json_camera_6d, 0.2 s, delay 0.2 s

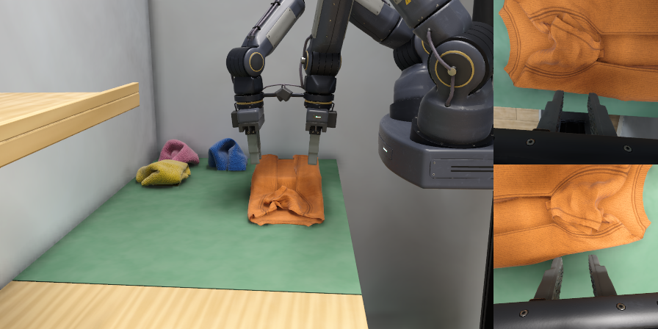R 22 -18 1242, 11 96 26, -14 27 -95, 32. L 155 -16 1226, -6 96 26, 12 -25 96, 30. Base. Camera 1192, -2 -97 -25
{"right": {"position": [0.022, -0.018, 1.242], "rotation": [0.983, -0.067, -0.169, -0.145, 0.274, -0.951], "gripper": 0.032}, "left": {"position": [0.155, -0.016, 1.226], "rotation": [-0.990, -0.092, 0.103, 0.124, -0.254, 0.959], "gripper": 0.030}, "base": [0.000, 0.000, 0.000]}

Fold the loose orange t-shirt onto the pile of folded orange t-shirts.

{"right": {"position": [0.015, 0.023, 1.177], "rotation": [0.986, -0.071, -0.152, -0.129, 0.258, -0.957], "gripper": 0.032}, "left": {"position": [0.147, 0.025, 1.161], "rotation": [-0.990, -0.092, 0.103, 0.123, -0.251, 0.960], "gripper": 0.030}, "base": [0.000, 0.000, 0.000]}
